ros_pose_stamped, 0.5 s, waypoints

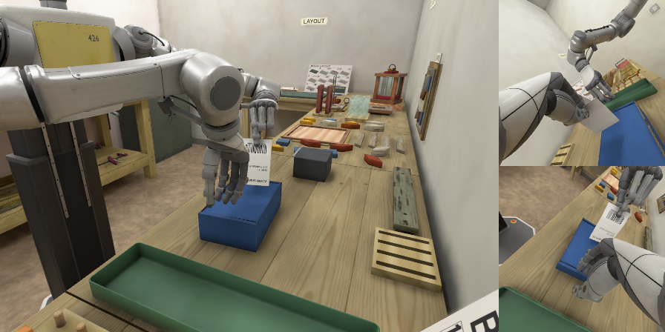R 627 -137 133, -8 -26 -96, -2 96 -26, 32, tips 15 27 134, 24 75 136, 6 75 135, -11 76 131. L 632 55 193, 25 -58 -77, -24 74 -63, 0, tips 18 -46 134, 18 -58 135, 7 -49 68, -12 -47 60. Base. Camera 903 -572 407, -39 84 -37, 90 43 0
right_pose: {position: {x: 0.6273, y: -0.1369, z: 0.1332}, orientation: {x: 0.007, y: -0.990, z: 0.132, w: 0.042}}
right_gripper: {position: 0.0322}
right_thumb: {thumb_x: 0.0147, thumb_y: 0.0266, thumb_z: 0.1337}
right_index: {index_x: 0.0244, index_y: 0.0750, index_z: 0.1358}
right_middle: {middle_x: 0.0064, middle_y: 0.0749, middle_z: 0.1353}
right_ring: {ring_x: -0.0112, ring_y: 0.0759, ring_z: 0.1314}
left_pose: {position: {x: 0.6318, y: 0.0549, z: 0.1933}, orientation: {x: -0.156, y: 0.929, z: -0.326, w: 0.080}}
left_gripper: {position: 0.0000}
left_thumb: {thumb_x: 0.0179, thumb_y: -0.0463, thumb_z: 0.1337}
left_index: {index_x: 0.0179, index_y: -0.0580, index_z: 0.1350}
left_middle: {middle_x: 0.0069, middle_y: -0.0486, middle_z: 0.0679}
left_ring: {ring_x: -0.0116, ring_y: -0.0469, ring_z: 0.0601}
base: {forward: 0.0000, left: 0.0000, turn_left: 0.000}

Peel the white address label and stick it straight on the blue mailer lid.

right_pose: {position: {x: 0.6272, y: -0.1376, z: 0.1333}, orientation: {x: 0.007, y: -0.990, z: 0.132, w: 0.042}}
right_gripper: {position: 0.0326}
right_thumb: {thumb_x: 0.0143, thumb_y: 0.0266, thumb_z: 0.1337}
right_middle: {middle_x: 0.0065, middle_y: 0.0754, middle_z: 0.1358}
left_pose: {position: {x: 0.6240, y: 0.0019, z: 0.1877}, orientation: {x: -0.054, y: 0.943, z: -0.324, w: 0.046}}
left_thumb: {thumb_x: 0.0177, thumb_y: -0.0554, thumb_z: 0.1304}
left_index: {index_x: 0.0192, index_y: -0.0474, index_z: 0.1311}
left_middle: {middle_x: 0.0069, middle_y: -0.0480, middle_z: 0.0682}
left_ring: {ring_x: -0.0111, ring_y: -0.0463, ring_z: 0.0602}
